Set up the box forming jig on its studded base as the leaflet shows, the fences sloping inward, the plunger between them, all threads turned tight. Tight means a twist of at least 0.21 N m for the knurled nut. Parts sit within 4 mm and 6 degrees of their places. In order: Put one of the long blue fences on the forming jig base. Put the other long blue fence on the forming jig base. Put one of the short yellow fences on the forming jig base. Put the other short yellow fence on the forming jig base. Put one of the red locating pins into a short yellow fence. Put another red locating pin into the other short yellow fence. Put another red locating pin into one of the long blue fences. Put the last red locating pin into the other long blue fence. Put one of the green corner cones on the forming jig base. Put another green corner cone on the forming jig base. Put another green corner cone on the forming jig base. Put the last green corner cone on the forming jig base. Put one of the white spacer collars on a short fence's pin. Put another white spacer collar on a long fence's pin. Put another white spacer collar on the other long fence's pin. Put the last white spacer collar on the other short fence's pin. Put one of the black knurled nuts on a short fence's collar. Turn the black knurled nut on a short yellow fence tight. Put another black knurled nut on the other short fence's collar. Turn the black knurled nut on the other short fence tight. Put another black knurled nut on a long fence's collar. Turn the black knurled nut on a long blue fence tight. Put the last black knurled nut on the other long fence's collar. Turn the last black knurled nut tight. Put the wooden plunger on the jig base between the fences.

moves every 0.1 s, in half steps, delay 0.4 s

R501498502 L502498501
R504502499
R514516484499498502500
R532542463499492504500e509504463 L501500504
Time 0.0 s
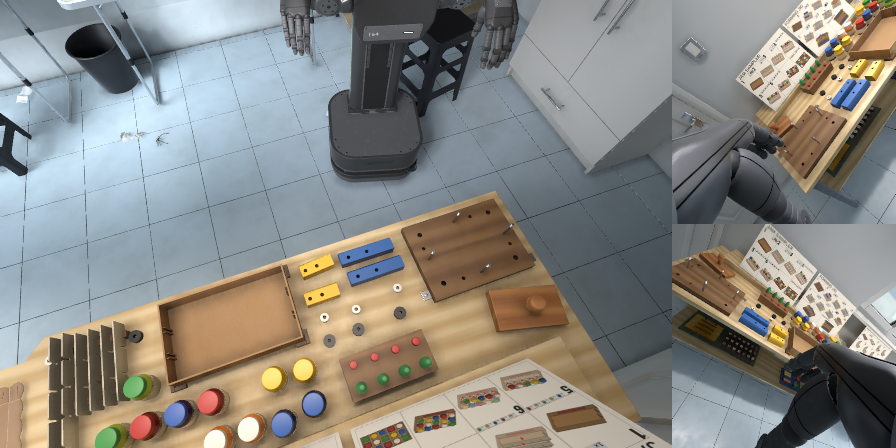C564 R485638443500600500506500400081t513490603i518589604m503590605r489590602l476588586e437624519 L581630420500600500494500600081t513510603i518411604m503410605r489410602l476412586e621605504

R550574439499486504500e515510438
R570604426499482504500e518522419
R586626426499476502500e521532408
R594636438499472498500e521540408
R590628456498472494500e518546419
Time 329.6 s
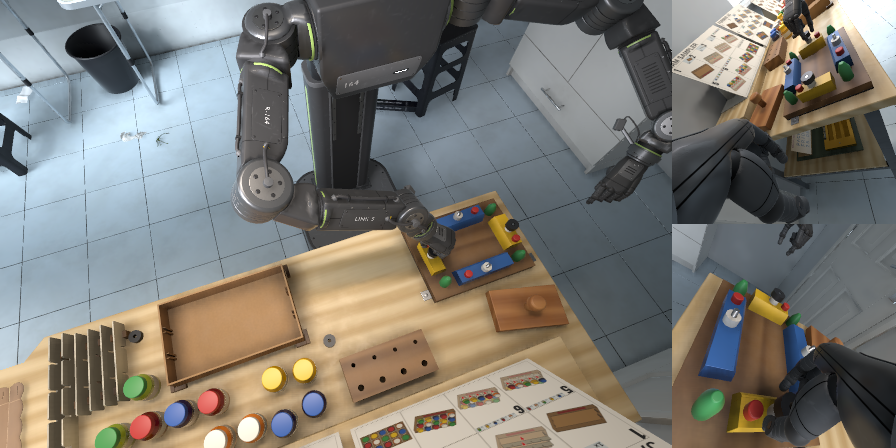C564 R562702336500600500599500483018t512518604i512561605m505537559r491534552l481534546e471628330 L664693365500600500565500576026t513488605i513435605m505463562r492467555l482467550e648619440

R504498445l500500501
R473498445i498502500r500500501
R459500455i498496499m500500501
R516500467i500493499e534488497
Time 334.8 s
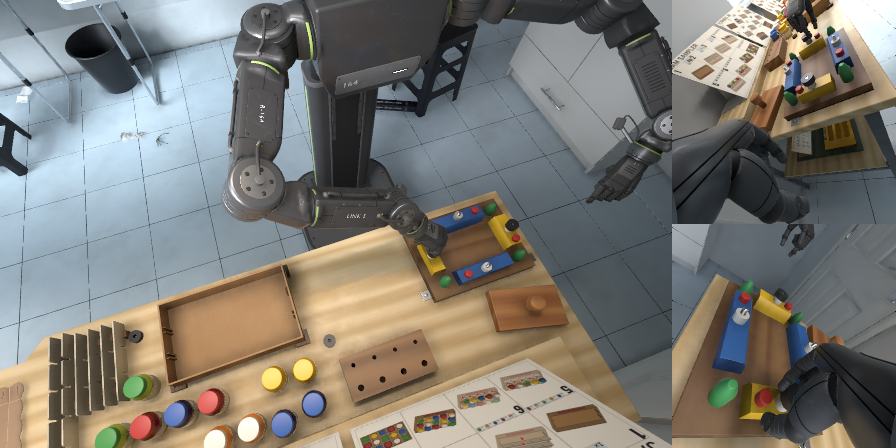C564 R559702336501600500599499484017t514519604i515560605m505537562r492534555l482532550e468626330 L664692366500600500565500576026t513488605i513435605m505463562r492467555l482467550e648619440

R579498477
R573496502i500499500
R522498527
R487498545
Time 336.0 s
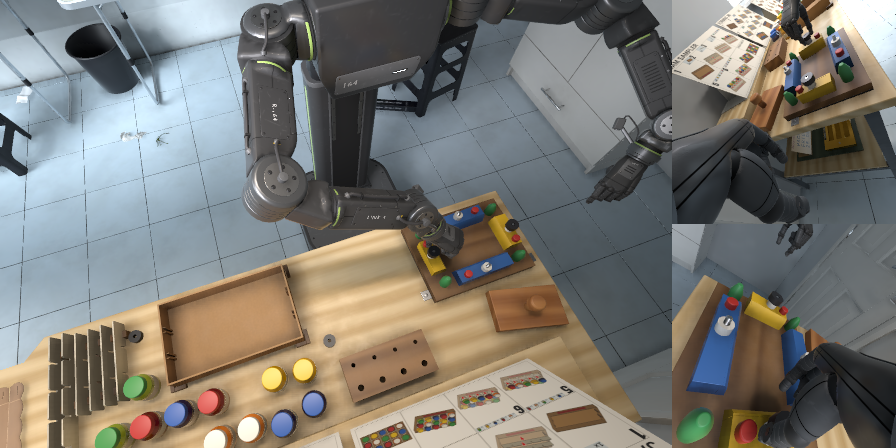C564 R568701336500600500599500483023t513513605i512560605m505537562r492534555l482532550e477626330 L664692366500600500565500576026t513488605i513435605m505463562r492467555l482467550e648619440

R504500445
R474500447t499499500
R460500457
R514500467i499493500e531484498
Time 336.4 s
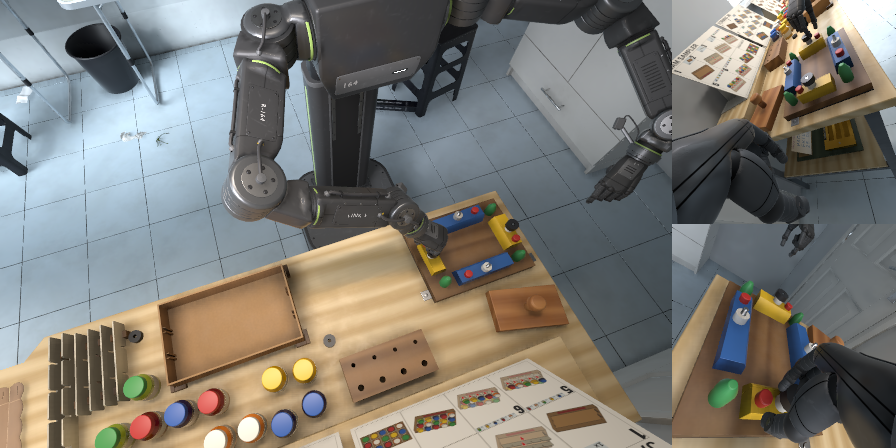C564 R559701336501600500599499484017t514519604i514560605m505537562r492534555l482532550e468625330 L664692366500600500565500576026t513488605i513435605m505463562r492467555l482467550e648619441

R582498474e598490501
R593496484i500499500
R556498494
hold
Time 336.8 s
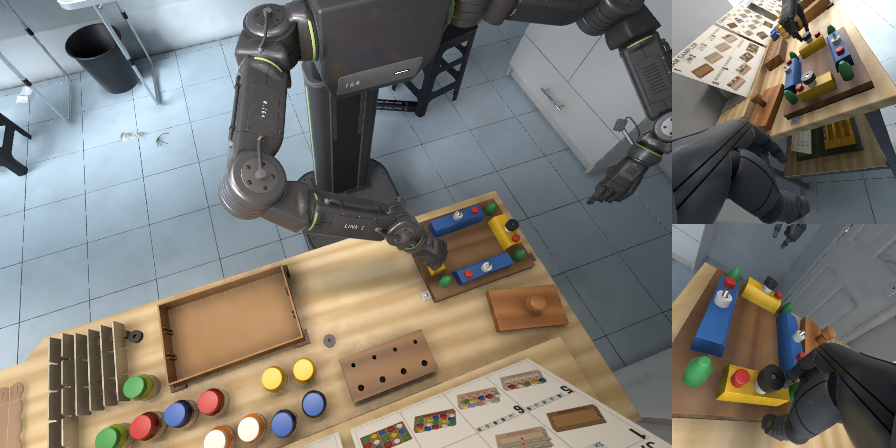C564 R556702327500600500599500483019t513518604i512563605m505537562r492534555l482532550e468622329 L664692365500600500565500576026t513488605i513435605m505463562r492467555l482467550e648619440

hold
hold
R478498518
R464498536
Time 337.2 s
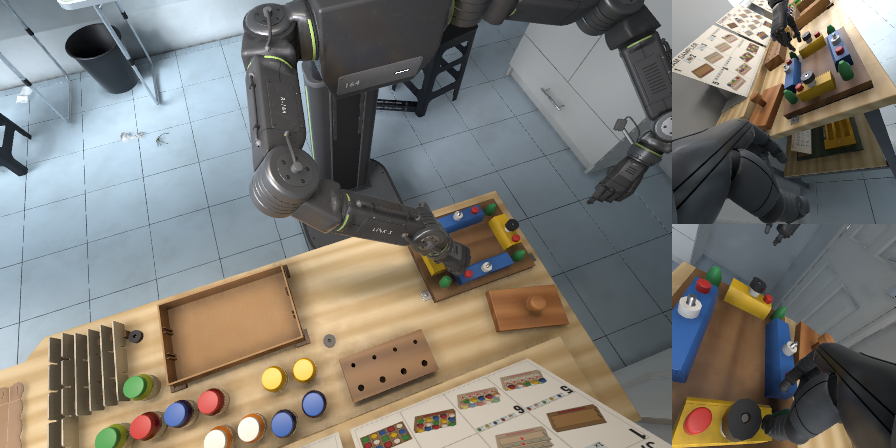C564 R569702324500600500599500483018t513518604i512560605m505537562r492534555l482532550e481620329 L665693365500600500565500576026t513488605i513435605m505463562r492467555l482467550e648619440

R470498551
R490500556
R522498552t506499501
R538498544t510503501
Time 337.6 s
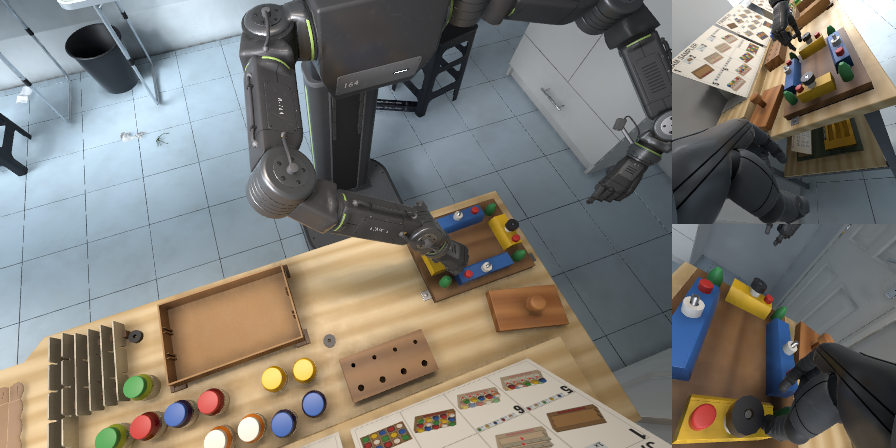C564 R567702325500600500599500483018t513518604i512560605m505537562r492534555l482532550e480620329 L664693365500600500565500576026t513488605i513435605m505463562r492467555l482467550e648619440

R502498531t510509500
R454500514t506512499
R440500493t501505499
R460500475t498500500e479484497
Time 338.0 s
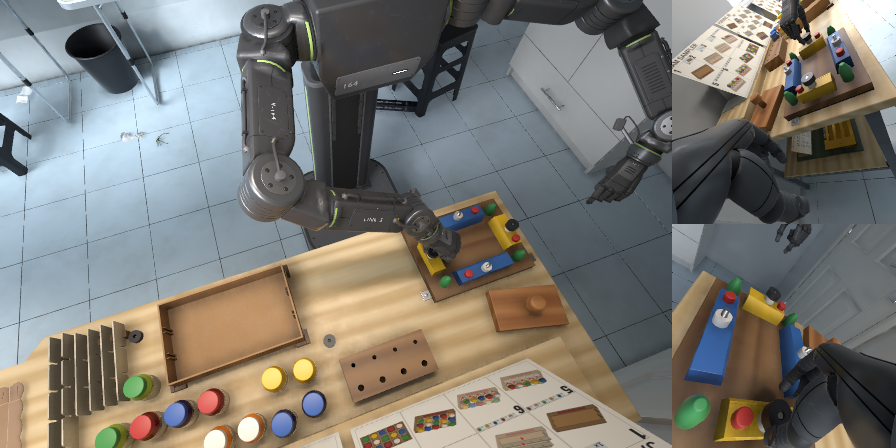C564 R566701334500600500599500483028t508508605i512560605m505537562r492534555l482532550e476623329 L664692365500600500565500576026t513488605i513435605m505463562r492467555l482467550e648619440

R480500464
R483500459
R467500461t499499500
R461500469i500494499
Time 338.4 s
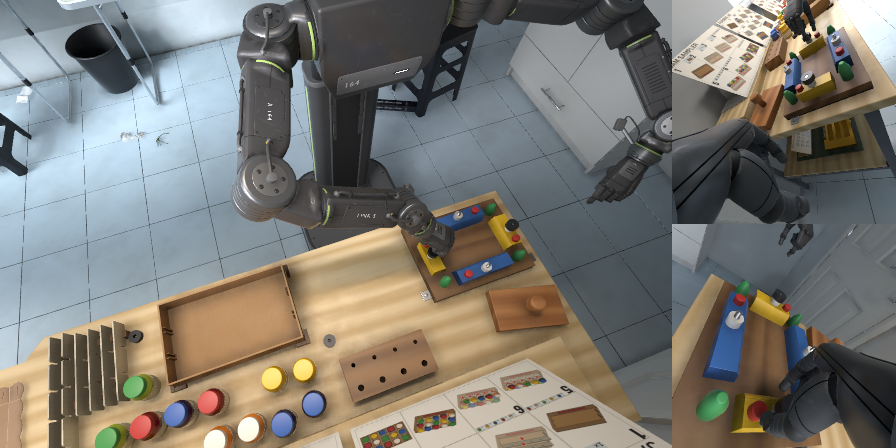C564 R561702335500600500599500483016t515520604i512560605m505537562r492534555l482532550e472625329 L664692365500600500565500576026t513488605i513435605m505463562r492467555l482467550e648619440

R498498478
R545498490i501493499
R556498510i500499500
R534498528i500501500
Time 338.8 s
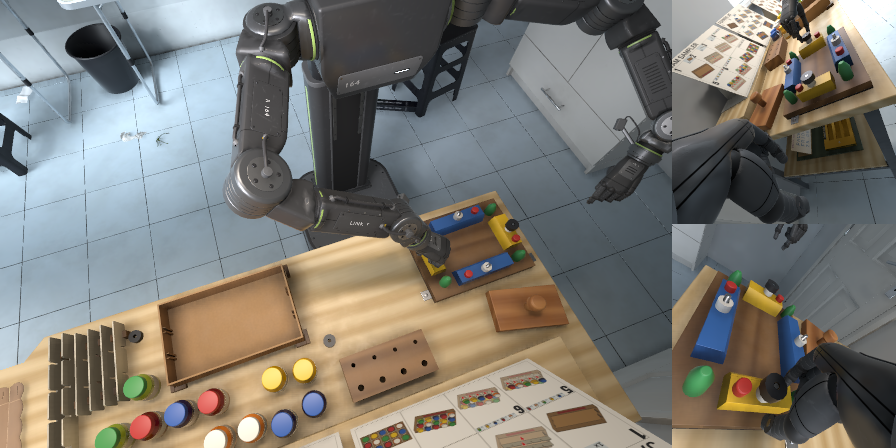C564 R558702329500600500599500483021t513518604i512566606m505537562r492534555l482532550e470621329 L665693366500600500565500576026t513488605i513435605m505463562r492467555l482467550e648619440

R514498538
R513498542
R528498542e528510503
R535498538t509505500
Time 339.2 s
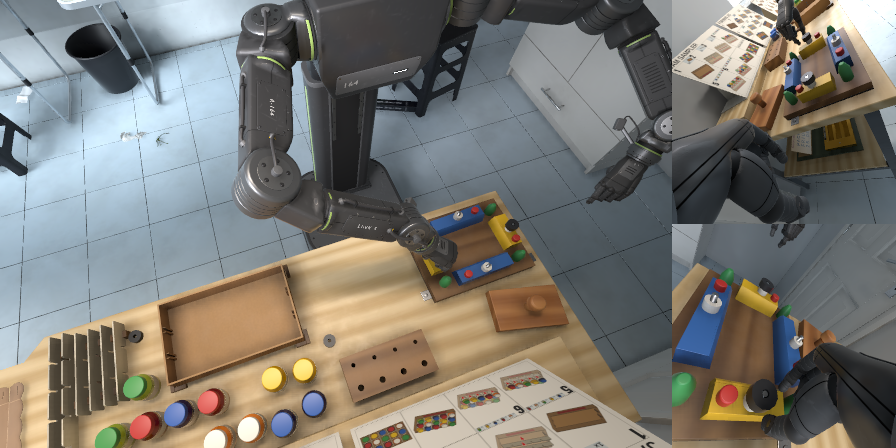C564 R563702327500600500599500483018t513518604i513559605m505537562r492534555l482532550e474621329 L665693365500600500565500576026t513488605i513435605m505463562r492467555l482467550e648619440

R499498529t513511500
R458498521t516518500
R447498495t510516499
R462498475t500502500
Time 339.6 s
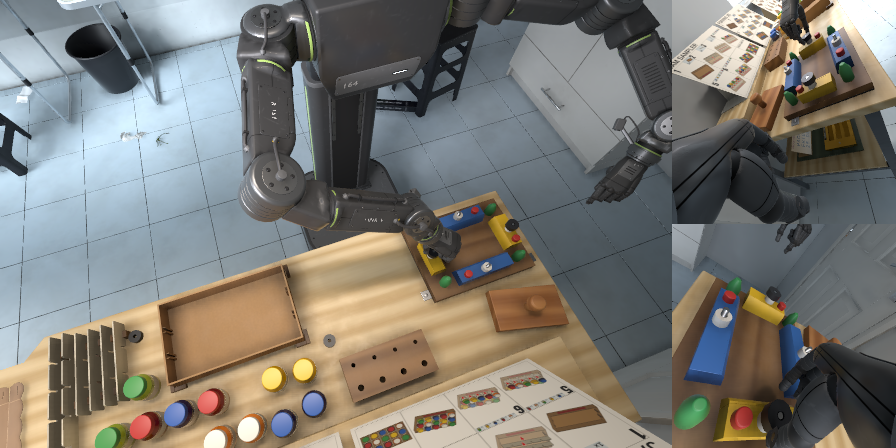C564 R566702333500600499599500483029t502507604i513560605m505537562r492534555l482532550e476623329 L664692365500600500565500576026t513488605i513435605m505463562r492467555l482467550e648619440

R480500462t496497501
R481500459
R467500461t497497500
R461498469i499495500
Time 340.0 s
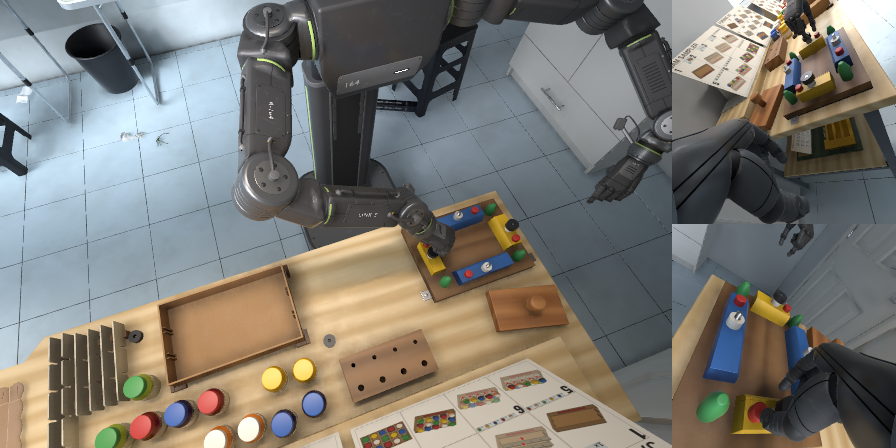C564 R561702335500600500599500483013t518523604i513560605m505537562r492534555l482532550e472624329 L665692366500600500565500576026t513488605i513435605m505463562r492467555l482467550e648619441

R499498480i499493500
R545498490i500493500e558492499
R554498509i500498500
R534498526i501500500
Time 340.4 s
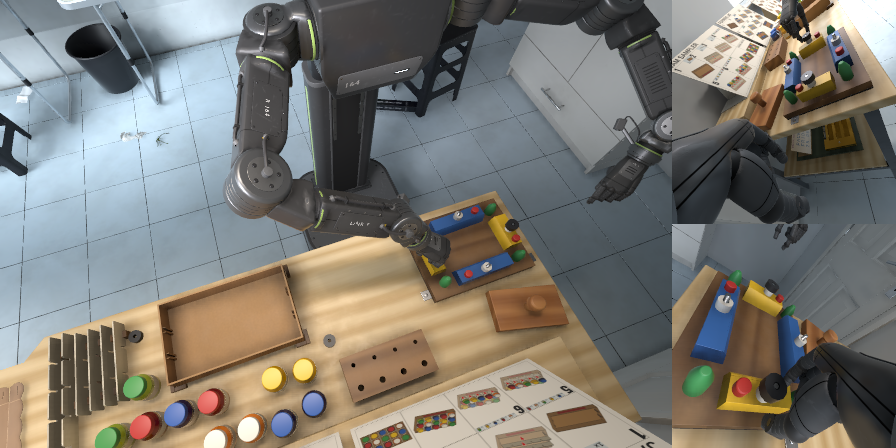C564 R558702329500600500599500483020t513519605i512566605m505537562r492534555l482532550e470621329 L665693366500600500565500576026t513488605i513435605m505463562r492467555l482467550e648619440

R514498538
R513498542i500501500
R528498542t506502501
R537498540t512503501
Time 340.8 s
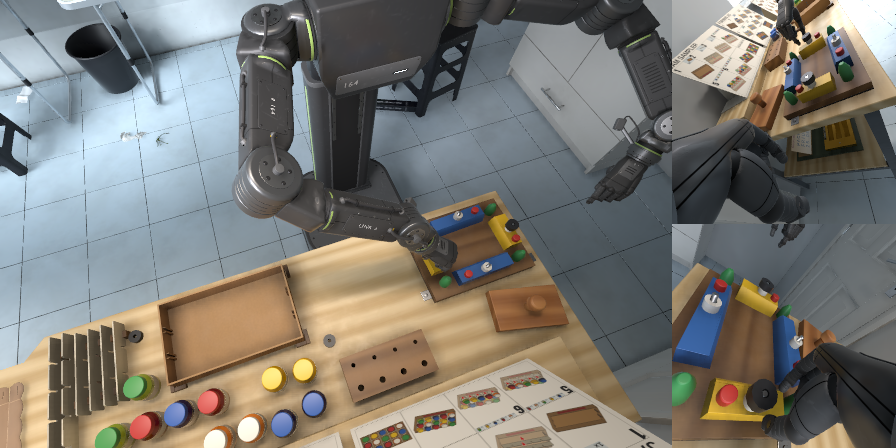C564 R563702327500600500599500483018t513518604i512560605m505537562r492534555l482532550e475620329 L665693365500600500565500576026t513488605i513435605m505463562r492467555l482467550e648619440

R510498537t519508502
R474498525t522517501
R459500494t516519499
R466502465t501504499e481482497
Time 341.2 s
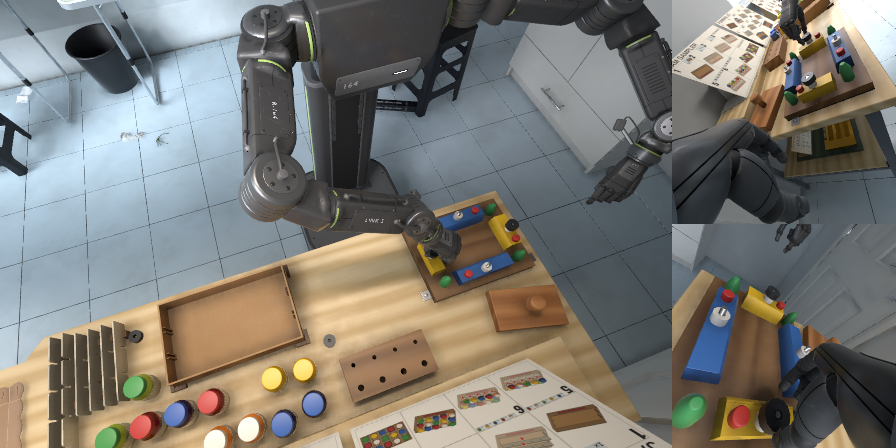C564 R566702332500600499599500483027t497509603i513560605m505537562r492534555l482532550e477622329 L664692365500600500565500576026t513488605i513435605m505463562r492467555l482467550e648619440

R480502464t495498500
Rt493496501
hold
Rt497499500
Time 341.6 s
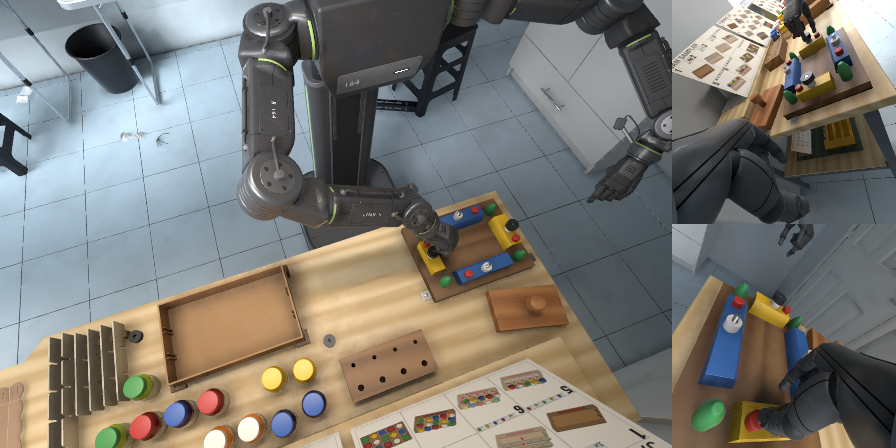C564 R563702335500600500599500483014t520522604i513561605m505537562r492534555l482532550e474624329 L665692366500600500565500576026t513488605i513435605m505463562r492467555l482467550e648619441

hold
Rt500504500i500497500
R498500501t500506500i500495500
R499502502i500494500
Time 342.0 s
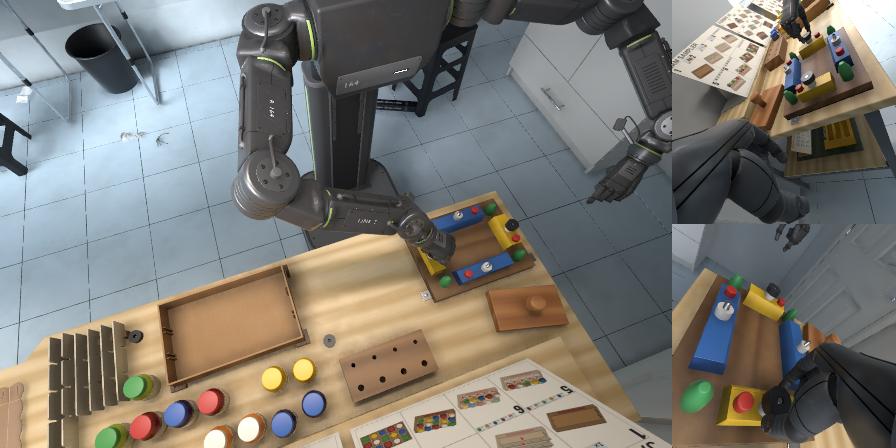C564 R562702331500600500599500483018t513518605i513561605m505537562r492534555l482532550e474622329 L664692366500600500565500576026t513488605i513435605m505463562r492467555l482467550e648619440

R499502502t500502499i500498499
Rt502519494i503482494m500500499r500500499l500501499
Rt505535484i506467484m500500497r500500497l501501498
R499500502500502500500t507544474i508459474
R499500502500516500500t507543475m500500497l501500498
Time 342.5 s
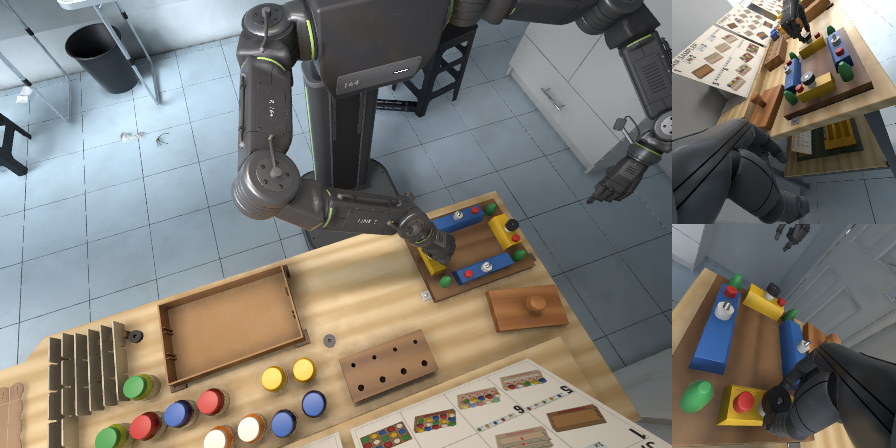C564 R562702331500600500599500483015t512520605i513558606m505537562r492534555l482532550e474622329 L664692365500600500565500576026t513488605i513435605m505463562r492467555l482467550e648619440

R499500502500532500500t507543475m500500497r500500498l500500498
R500498500500544500500r500500498
R500498500499548498500m500500497r500500498l500500498
R499500498499548498500
R498498499499546498500t513542475m500500498r500500498l500501498
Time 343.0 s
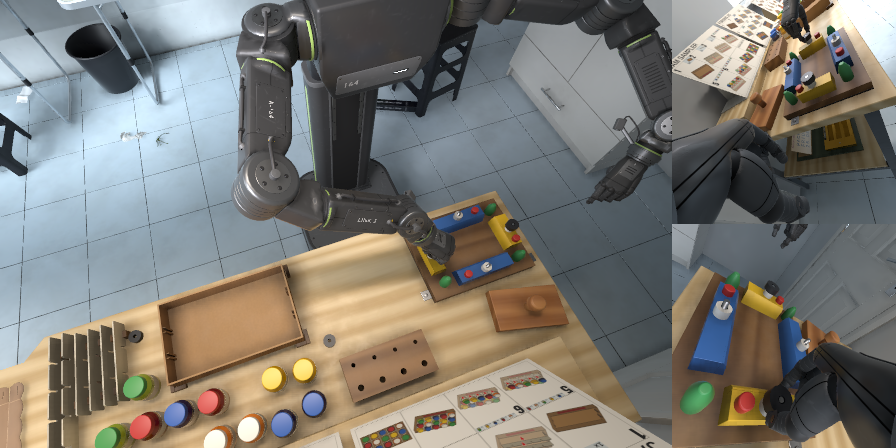C564 R562702331500600500598500478011t511523604i513557605m505537559r492534553l483533547e473623329 L664692365500600500565500576026t513488605i513435605m505463562r492467555l482467550e648619440

R497498497498542501500t516542475m500500498r500500498e512520505
R497498497498540501500
R497498497498536501500
R497498497500534500500t518542474i506460475m500501499r500501499l500501499
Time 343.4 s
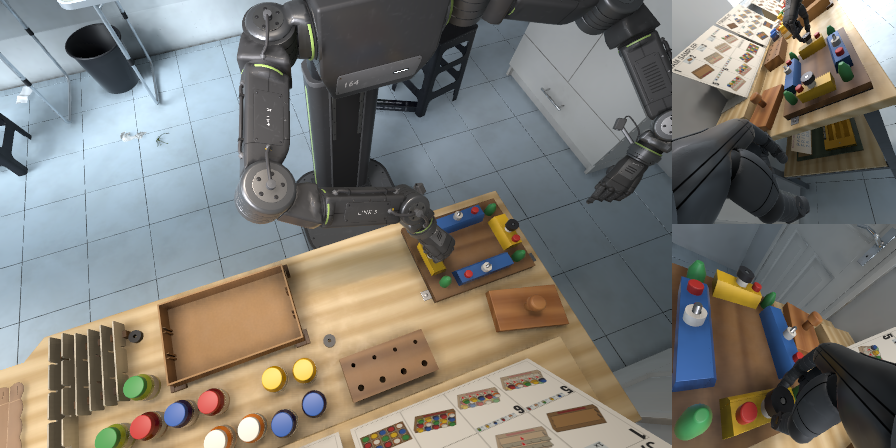C564 R562702332500600500588500452010t505524603i515556604m505537555r492533550l482533545e471631331 L664692366500600500565500576026t513488605i513435605m505463562r492467555l482467550e648619440

R497498497500528500500
R498498499500522500500
R498498499498516501500t519542474r500501499
R497498497498514501500
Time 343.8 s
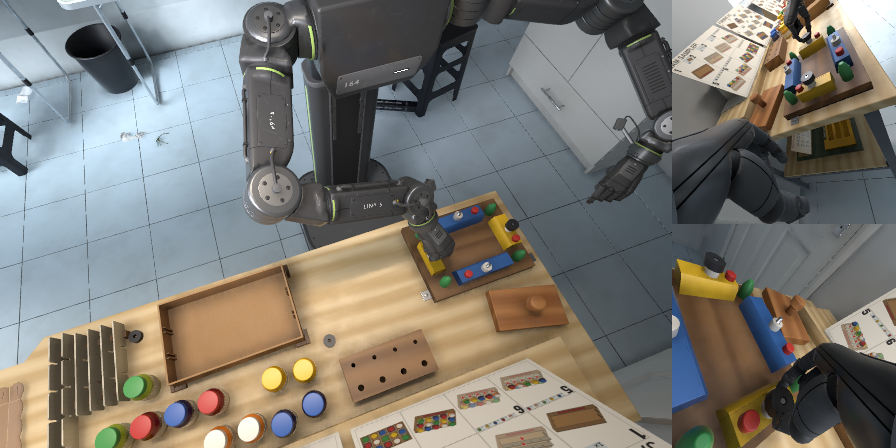C564 R562702332500600500574500433010t504524603i515556604m505537554r492533549l482534544e473634332 L664692366500600500565500576026t513488605i513435605m505463562r492467555l482467550e648619440

R495498497498512501500t521542473i507460476r500501499
R495498497500512500500
R495498497500514500500
R498498499500514500500
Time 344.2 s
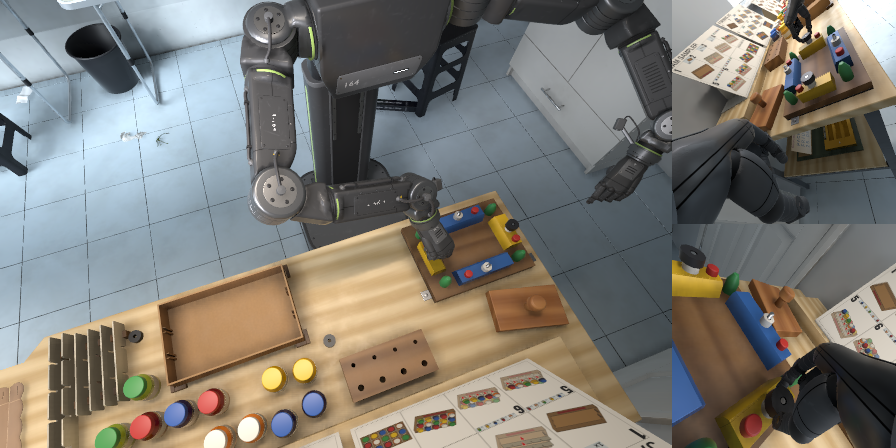C564 R562702332500600500566500425010t504524603i515556604m505538553r492535548l482535543e475637332 L664692365500600500565500576026t513488605i513435605m505463562r492467555l482467550e648619440

R498498501500498500500
hold
R498498501500494500500
hold
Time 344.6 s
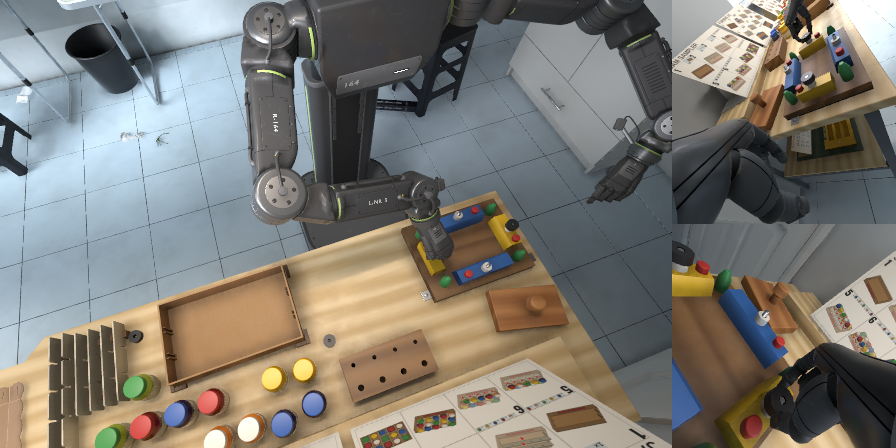C564 R562702332500600500561500420011t506524603i515557605m505538553r492535547l482535543e476638333 L664692366500600500565500576026t513488605i513435605m505463562r492467555l482467550e648619440

hold
Rt513529488i503472488
Rt502505499i500495499
Rt500499500i500501500
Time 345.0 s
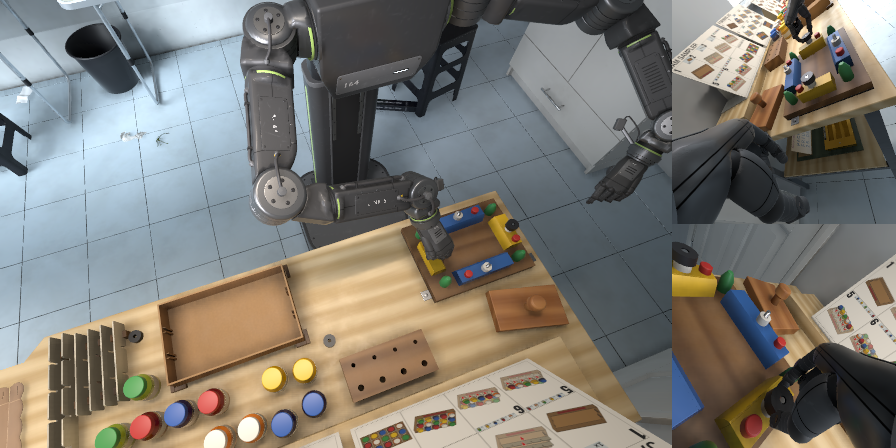C564 R562702332500600500563500422011t507524603i514557605m505538553r492535547l482535543e475638333 L664692365500600500565500576026t513488605i513435605m505463562r492467555l482467550e648619440

Rt500499500i499502500
Rt501499500i499502500
Rt502499500i500502500
Rt503491500i499508500m500499503r500500501l500499502
Rt506489500i499511500m500500505r500499503l500498503
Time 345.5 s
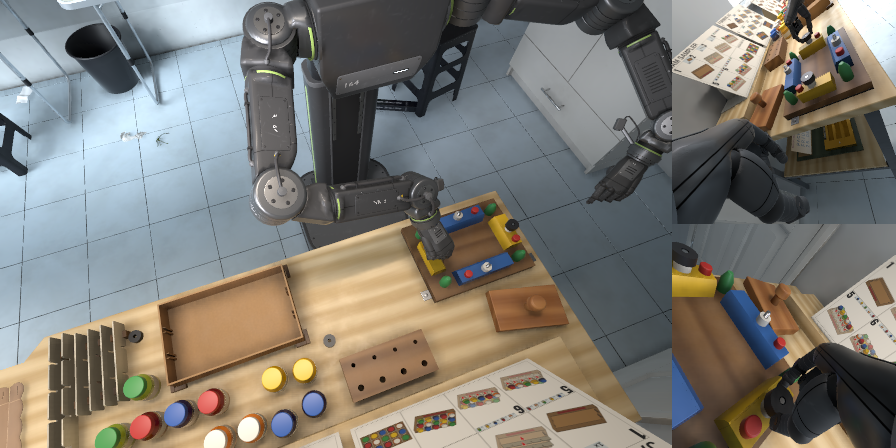C564 R562702332500600500563500422014t506522604i515558605m505538553r492535547l482535543e476638333 L664692365500600500565500576026t513488605i513435605m505463562r492467555l482467550e648619440

Rt505492500i499507500m500500505l501498505
Rt503498500i499501500m500500505r500499506l500500503
R496492501t501501500i499497500m500499504l500500503
R492476500m500499503
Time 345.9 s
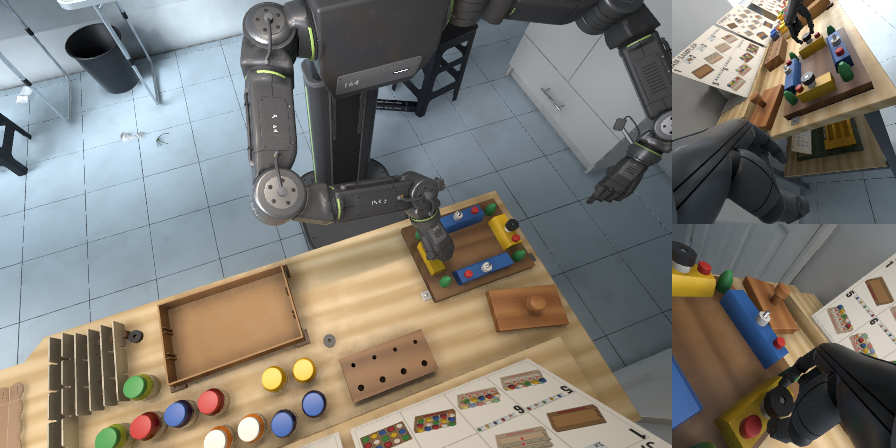C564 R562702332500600500562500422022t508516604i514564605m505537555r492535548l482535544e476638333 L664692365500600500565500576026t513488605i513435605m505463562r492467555l482467550e648619440

R474464496498502501500i500498500r500500502
R441466487497502503500m500500501l501500501e450470490
R408476479496504507500e424468493
R383490471496506509500e403472500
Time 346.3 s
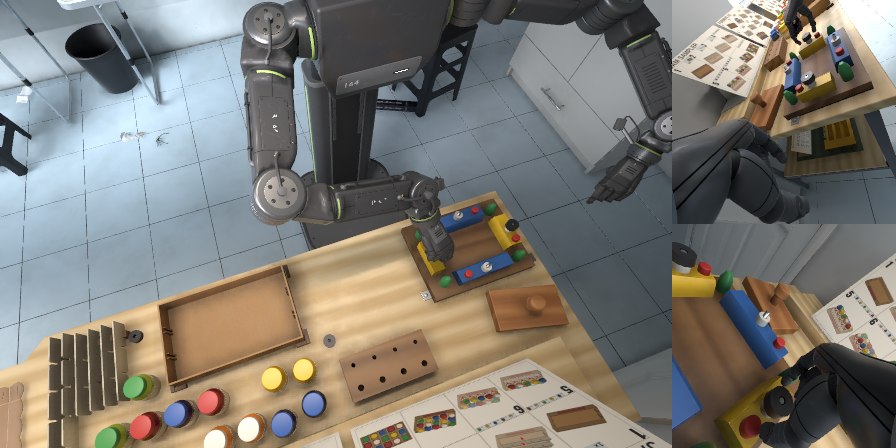C564 R562702332500600500562500422028t512512604i513567605m505537561r492534554l482533548e476637333 L664692365500600500565500576026t513488605i513435605m505463562r492467555l482467550e648619440

R372498469496506509500e393476509
R368504468496506509500e387480519
R366504469496506507500e387476527
R366506469496506509500
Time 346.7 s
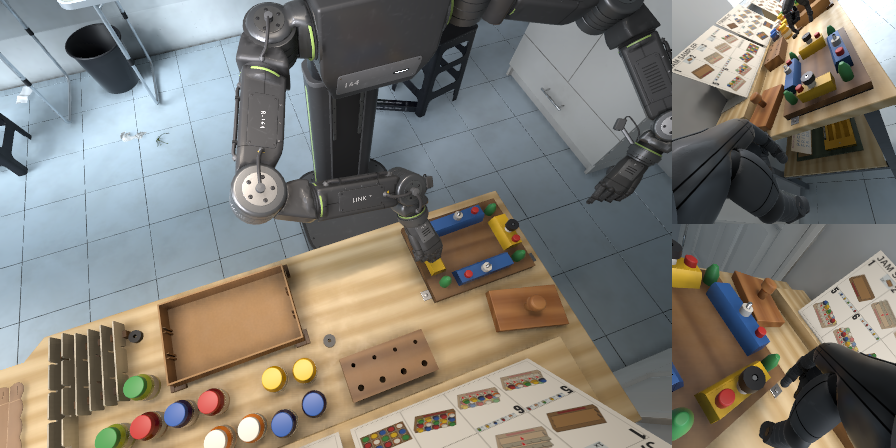C564 R551696329498600498561500421027t512512604i513566605m505537562r492534555l482533549e468633331 L664692365500600500565500576026t513488605i513435605m505463562r492467555l482467550e648619440

R366506469496504509500
R368506468496504509500
R367506466496506507500
R368506468496506507500e410472561
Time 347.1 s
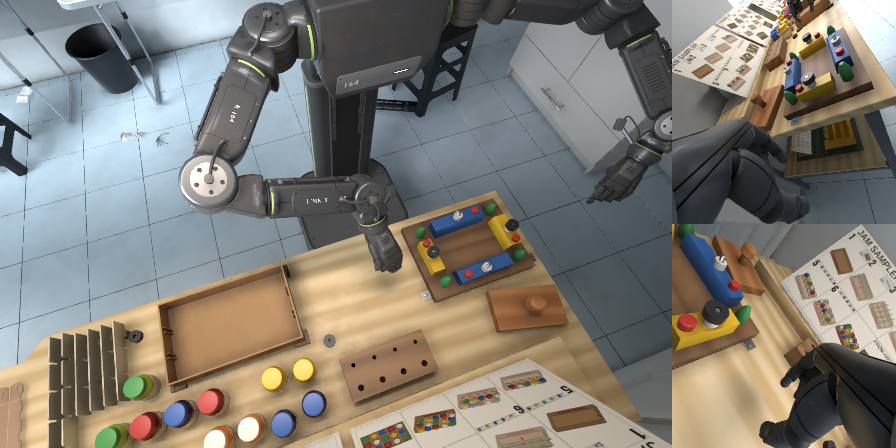C564 R528697323493600495558500419027t512512604i513566605m505537562r492534555l482533550e447629334 L664692365500600500565500576026t513488605i513435605m505463562r492467555l482467550e648619440

R366506469496506509500
R368504468494506510500
R368504468494506508500
R368506468494506508500
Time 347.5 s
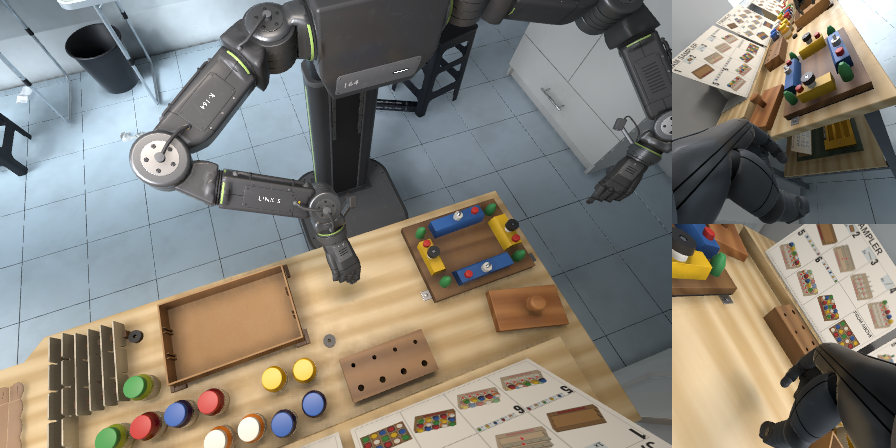C564 R504698317488599493556501417027t512512604i513566605m505537562r492534555l482533550e428625343 L664692365500600500565500576026t513488605i513435605m505463562r492467555l482467550e648619440

R368506468496506507500
R368506468496506509500
R368506468496506509500
R370506468496506507500
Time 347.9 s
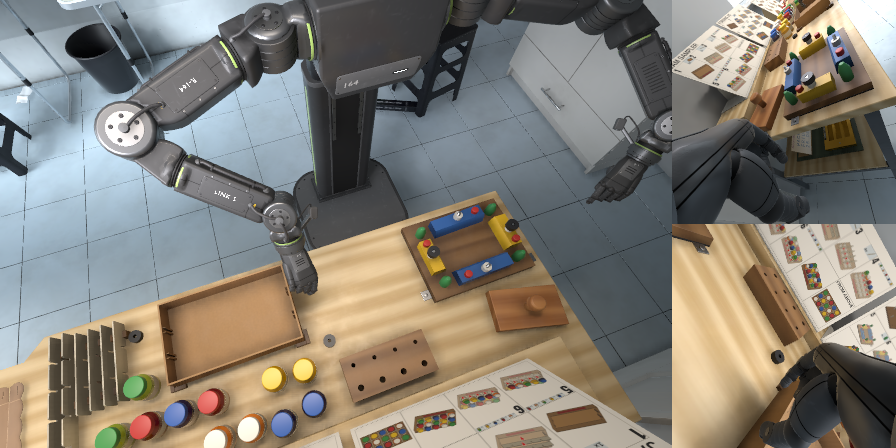C564 R480699311483598490553501415027t512512604i513566605m505537562r492534555l482533550e413621356 L664692365500600500565500576026t513488605i513435605m505463562r492467555l482467550e648619440

R370504468494506508500
R370504468494504508500
R368504468494504508500
R368504468496506507500
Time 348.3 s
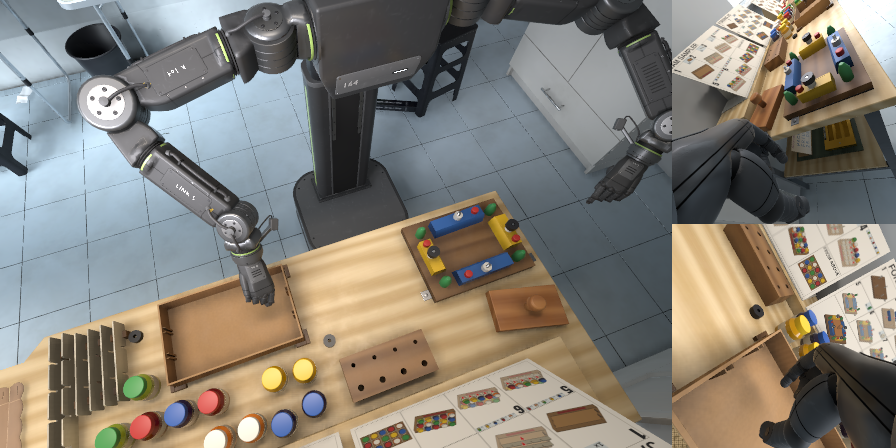C564 R456700305478597489550501413027t512512604i513566605m505537562r492534555l482533550e404618368 L664692365500600500565500576026t513488605i513435605m505463562r492467555l482467550e648619440

R368504468494506510500
R370504468494506510500
R370504468494506508500
R368506470494506508500
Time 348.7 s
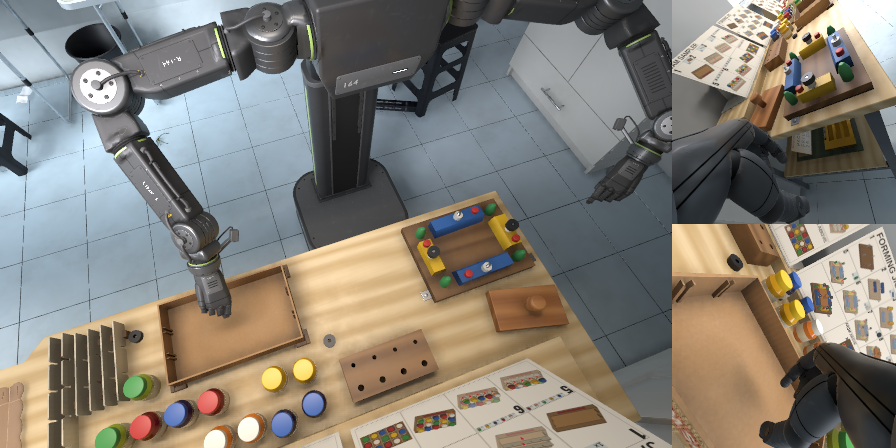C564 R433701299474596487547501412027t512512604i513566605m505537562r492534555l482533550e401617376 L664692365500600500565500576026t513488605i513435605m505463562r492467555l482467550e648619440

R375506471494506508500
R390506473494506510500
R405506475496506509500
R416510479496504507500
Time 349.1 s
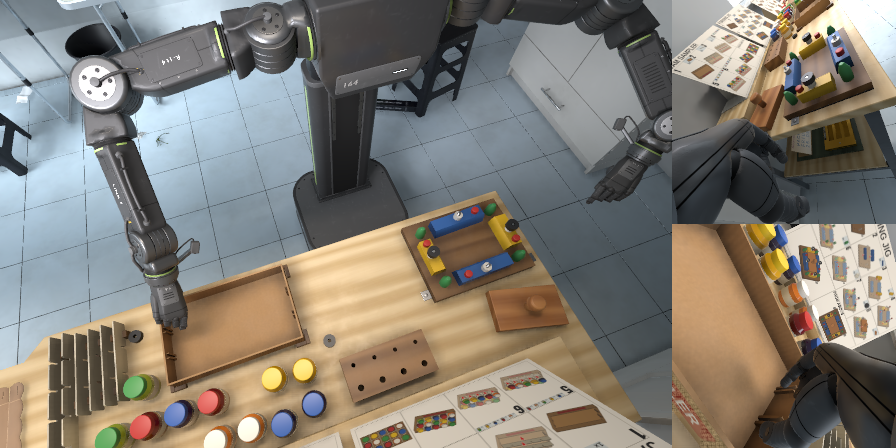C564 R409703293469594485544500410027t512512604i513566605m505537562r492534555l482533550e400616378 L664692365500600500565500576026t513488605i513435605m505463562r492467555l482467550e648619440

R429518481497502505500
R445522486497502505500
R467518492
hold
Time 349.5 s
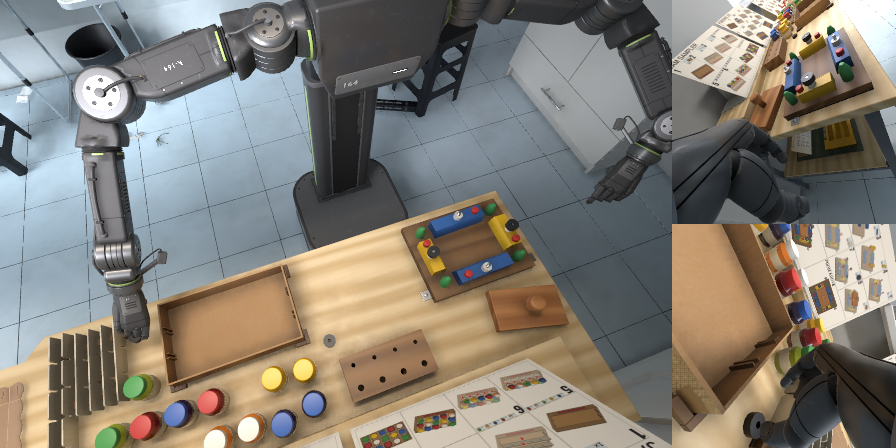C564 R390704288464592484541500409027t512512604i513566605m505537562r492534555l482533550e401618375 L664692365500600500565500576026t513488605i513435605m505463562r492467555l482467550e648619440

hold
R501500502
hold
hold
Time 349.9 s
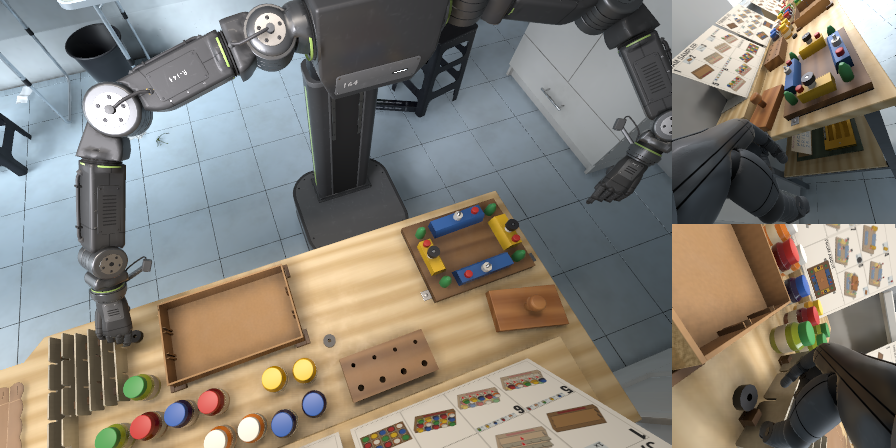C564 R381707285461591483540500408027t512512604i513566605m505537562r492534555l482533550e404622370 L664692365500600500565500576026t513488605i513435605m505463562r492467555l482467550e648619440

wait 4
Re500510506
hold
Re497516511
hold
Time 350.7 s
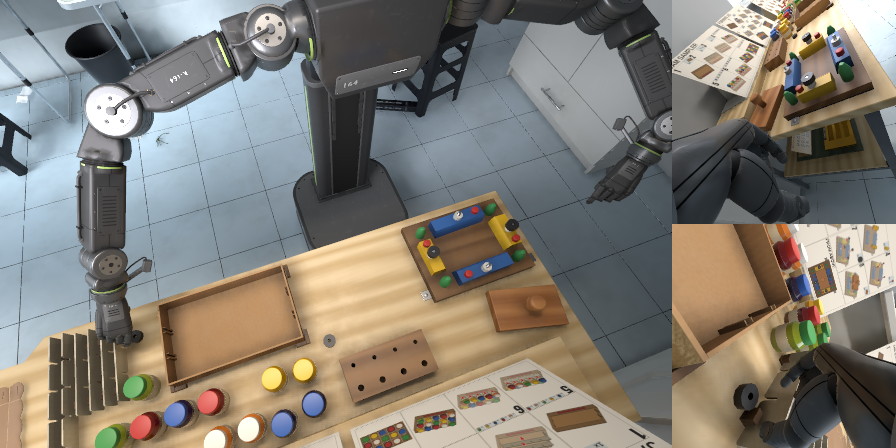C564 R381707285461591483540500408027t512512604i513566605m505537562r492534555l482533550e404622370 L664692365500600500565500576026t513488605i513435605m505463562r492467555l482467550e648619440

Re497518511
hold
Re498520515
hold
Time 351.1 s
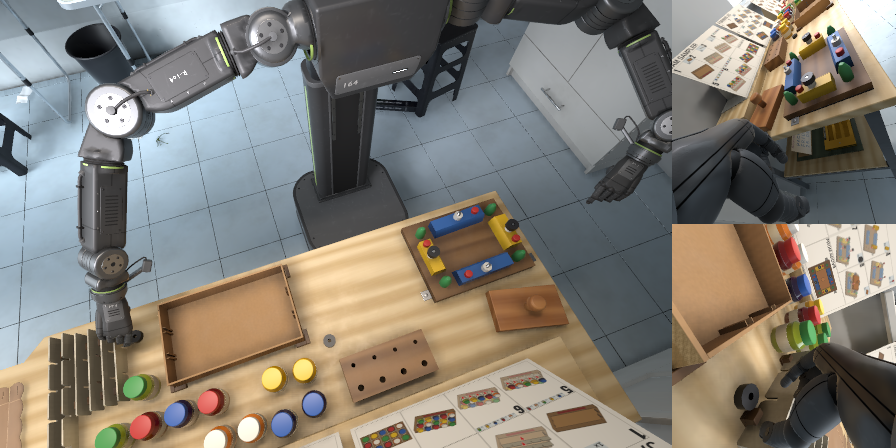C564 R381707285461591483540500408027t512512604i513566605m505537562r492534555l482533550e404624371 L664692365500600500565500576026t513488605i513435605m505463562r492467555l482467550e648619440

Re499522513
R500500500500506500500
R501502502500512500500
R502504499500518500500
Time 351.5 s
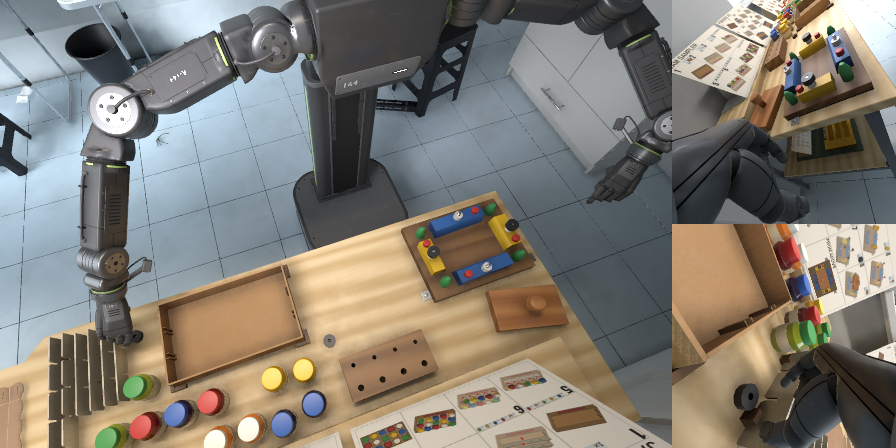C564 R381707285461591483540500408027t512512604i513566605m505537562r492534555l482533550e403626373 L664692365500600500565500576026t513488605i513435605m505463562r492467555l482467550e648619440

R501506498500524500500
R503510497500530500500
R503510497498532501500
R501510498498524501500
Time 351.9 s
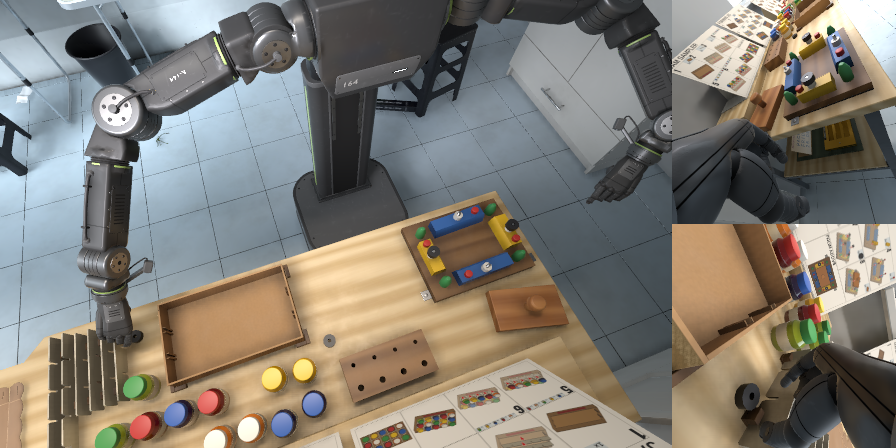C564 R381708285461591485537500407027t512512604i513566605m505537562r492534555l482533550e403629374 L664692365500600500565500576026t513488605i513435605m505463562r492467555l482467550e648619440

R500510500
R500512500
R501512502
R501512502
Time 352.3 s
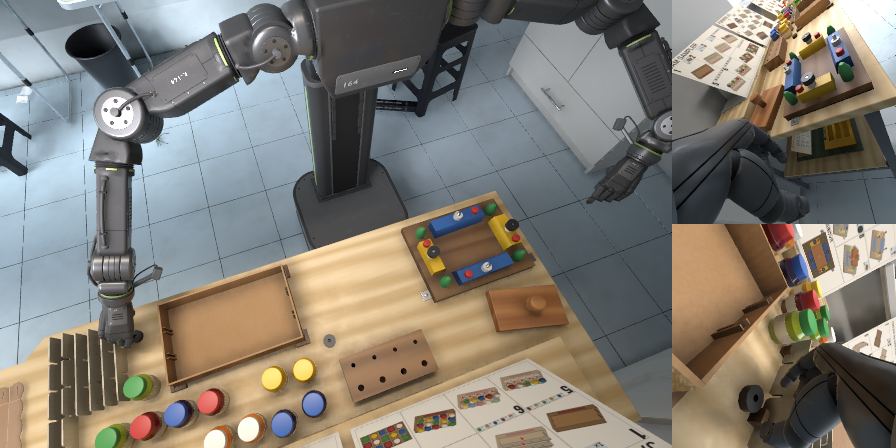C564 R381710285459591492521501402027t512512604i513566605m505537562r492534555l482533550e404630373 L664692365500600500565500576026t513488605i513435605m505463562r492467555l482467550e648619440

R501512502
R502512499
R500512500500502500500
R501512502
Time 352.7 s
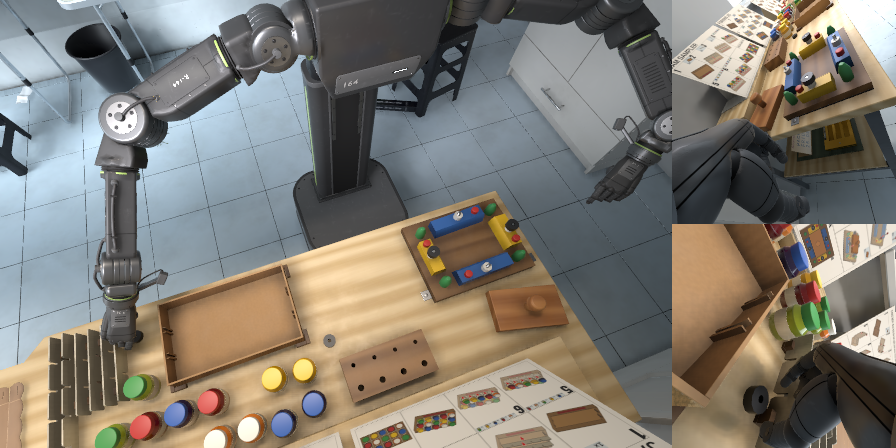C564 R381712285458591493516500401027t512512604i513566605m505537562r492534555l482533550e405632373 L664692365500600500565500576026t513488605i513435605m505463562r492467555l482467550e648619440

R501514502
R501514502
R501512502
R501512502
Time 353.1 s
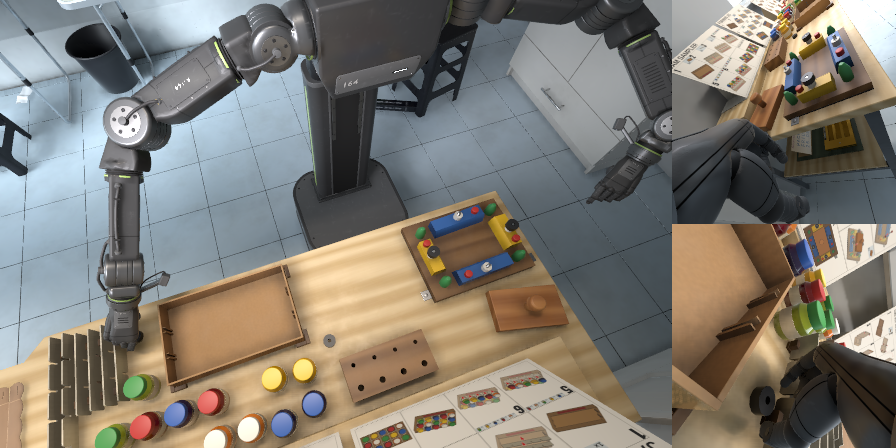C564 R381714285458591493516500401027t512512604i513566605m505537562r492534555l482533550e406634372 L664692365500600500565500576026t513488605i513435605m505463562r492467555l482467550e648619440

R501510502
R500506500
hold
hold
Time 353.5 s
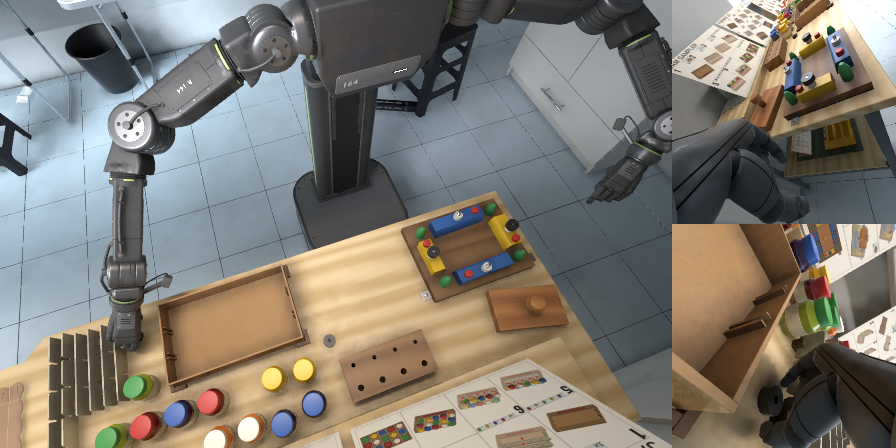C564 R382717285458591494515500401027t512512604i513566605m505537562r492534555l482533550e407637372 L664692365500600500565500576026t513488605i513435605m505463562r492467555l482467550e648619440

hold
Rt501504500i500496500
Ri500495500
Rt501505500
